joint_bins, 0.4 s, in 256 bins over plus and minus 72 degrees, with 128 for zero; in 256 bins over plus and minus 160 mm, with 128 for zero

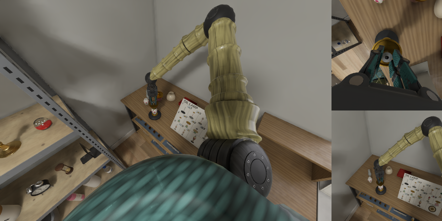R joints 123 43 21 103 -69 -43 -112, 711 -391 195, 0 1 -100, -52 -85 -1, 25. Torso joints 795. Base. Head -39 50. Camera 111 -49 880, 50 -40 -76, -62 -78 0

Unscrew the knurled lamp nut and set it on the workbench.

129 128 128 128 129 128 130 38 128 128 128 128 128 128
